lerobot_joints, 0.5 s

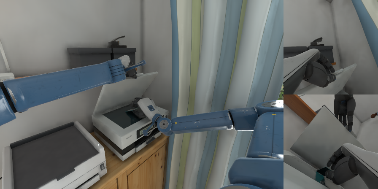R joints 53 97 -73 121 -48 -46 132, 720 -599 205, 89 -12 -43, 42 -6 90, 14, tips 22 49 176, 30 85 178, 5 84 178, -17 81 172, -39 84 155. L joints 107 -16 -86 70 32 -40 102, 685 -576 445, 26 -74 -62, -72 28 -64, 6, tips 22 -56 177, 30 -82 178, 6 -83 175, -18 -80 172, -39 -83 155. Torso joints 791. Camera 124 -74 587, 67 -67 -33, -71 -71 0
{"right_j1.pos": 53.0, "right_j2.pos": 96.8, "right_j3.pos": -73.4, "right_j4.pos": 120.9, "right_j5.pos": -47.5, "right_j6.pos": -45.6, "right_j7.pos": 132.5, "right_grip.pos": 10, "right_thumb_x.pos": 21.7, "right_thumb_y.pos": 49.0, "right_thumb_z.pos": 176.5, "right_index_x.pos": 30.4, "right_index_y.pos": 84.9, "right_index_z.pos": 177.9, "right_middle_x.pos": 5.3, "right_middle_y.pos": 84.0, "right_middle_z.pos": 177.6, "right_ring_x.pos": -17.4, "right_ring_y.pos": 81.4, "right_ring_z.pos": 172.2, "right_little_x.pos": -39.4, "right_little_y.pos": 84.2, "right_little_z.pos": 155.3, "left_j1.pos": 107.4, "left_j2.pos": -16.2, "left_j3.pos": -85.5, "left_j4.pos": 70.4, "left_j5.pos": 31.5, "left_j6.pos": -39.5, "left_j7.pos": 102.4, "left_grip.pos": 4, "left_thumb_x.pos": 21.8, "left_thumb_y.pos": -55.8, "left_thumb_z.pos": 176.7, "left_index_x.pos": 29.6, "left_index_y.pos": -82.4, "left_index_z.pos": 178.0, "left_middle_x.pos": 5.8, "left_middle_y.pos": -83.1, "left_middle_z.pos": 175.3, "left_ring_x.pos": -17.6, "left_ring_y.pos": -80.4, "left_ring_z.pos": 171.8, "left_little_x.pos": -39.3, "left_little_y.pos": -82.5, "left_little_z.pos": 155.3, "t1.pos": 791.0}

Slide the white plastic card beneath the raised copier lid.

{"right_j1.pos": 52.6, "right_j2.pos": 98.4, "right_j3.pos": -73.9, "right_j4.pos": 122.5, "right_j5.pos": -48.2, "right_j6.pos": -46.5, "right_j7.pos": 133.3, "right_grip.pos": 12, "right_thumb_x.pos": 21.8, "right_thumb_y.pos": 48.1, "right_thumb_z.pos": 176.5, "right_index_x.pos": 29.4, "right_index_y.pos": 85.6, "right_index_z.pos": 177.9, "right_middle_x.pos": 5.3, "right_middle_y.pos": 84.5, "right_middle_z.pos": 177.7, "right_ring_x.pos": -17.4, "right_ring_y.pos": 86.4, "right_ring_z.pos": 172.6, "right_little_x.pos": -39.4, "right_little_y.pos": 89.6, "right_little_z.pos": 155.3, "left_j1.pos": 107.5, "left_j2.pos": -16.2, "left_j3.pos": -85.6, "left_j4.pos": 70.2, "left_j5.pos": 31.3, "left_j6.pos": -39.2, "left_j7.pos": 102.2, "left_grip.pos": 0, "left_thumb_x.pos": 20.5, "left_thumb_y.pos": -77.7, "left_thumb_z.pos": 168.7, "left_index_x.pos": 29.4, "left_index_y.pos": -70.0, "left_index_z.pos": 173.4, "left_middle_x.pos": 5.8, "left_middle_y.pos": -82.2, "left_middle_z.pos": 175.8, "left_ring_x.pos": -17.7, "left_ring_y.pos": -80.3, "left_ring_z.pos": 171.8, "left_little_x.pos": -39.3, "left_little_y.pos": -82.7, "left_little_z.pos": 155.2, "t1.pos": 791.2}
